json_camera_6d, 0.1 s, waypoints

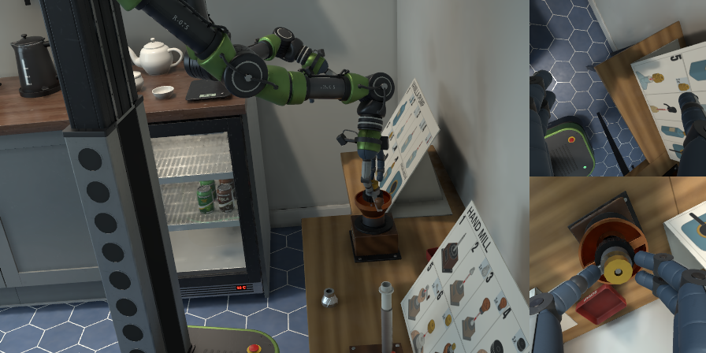R 272 12 1630, 15 83 54, 39 -55 74, 35, tips 0 -27 145, 12 25 147, -12 26 147. L 216 -274 2127, 50 72 48, 75 -9 -65, 126, tips 0 75 145, 12 -74 147, -12 -74 147. Base. Camera 974, -10 -88 -45
{"right": {"position": [0.272, 0.012, 1.630], "rotation": [-0.909, -0.101, 0.404, 0.389, -0.553, 0.737], "gripper": 0.035, "thumb": [0.000, -0.027, 0.145], "index": [0.012, 0.025, 0.147], "middle": [-0.012, 0.026, 0.147]}, "left": {"position": [0.216, -0.274, 2.127], "rotation": [0.427, -0.691, 0.583, 0.752, -0.086, -0.654], "gripper": 0.126, "thumb": [0.000, 0.075, 0.145], "index": [0.012, -0.074, 0.147], "middle": [-0.012, -0.074, 0.147]}, "base": [0.000, 0.000, 0.000]}

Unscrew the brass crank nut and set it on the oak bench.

{"right": {"position": [0.271, 0.012, 1.630], "rotation": [-0.109, -0.448, 0.887, 0.973, -0.230, 0.003], "gripper": 0.036, "thumb": [0.000, -0.027, 0.145], "index": [0.012, 0.026, 0.147], "middle": [-0.012, 0.026, 0.147]}, "left": {"position": [0.216, -0.274, 2.126], "rotation": [0.427, -0.692, 0.582, 0.751, -0.087, -0.654], "gripper": 0.126, "thumb": [0.000, 0.075, 0.145], "index": [0.012, -0.074, 0.147], "middle": [-0.012, -0.074, 0.147]}, "base": [0.000, 0.000, 0.000]}
